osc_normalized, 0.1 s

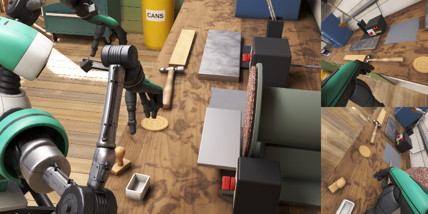R 350 -356 176, -4 -20 -98, 84 53 -14, 92, tips 15 -6 124, 24 100 125, 6 101 125, -10 40 66, -21 39 59. L 460 20 216, 0 0 -100, -100 0 0, 96, tips 15 12 123, 21 -106 124, 4 -106 125, -13 -107 122, -28 -104 102. Camera -112 -1108 747, 49 71 -51, 82 -57 1

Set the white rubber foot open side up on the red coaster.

[0.004, 0.025, -0.010, -0.048, 0.019, 0.041, -0.91, 0.000, 0.000, 0.000, 0.000, 0.000, 0.000, 0.000, 0.000, 0.000, 0.000, 0.000, 0.000, 0.000, 0.000, 0.000, 0.000, 0.000, 0.000, 0.000, 0.000, 0.000, -1.00, 0.000, 0.000, 0.000, 0.000, 0.000, 0.000, 0.000, 0.000, 0.000, 0.000, 0.000, 0.000, 0.000, 0.000, 0.000]
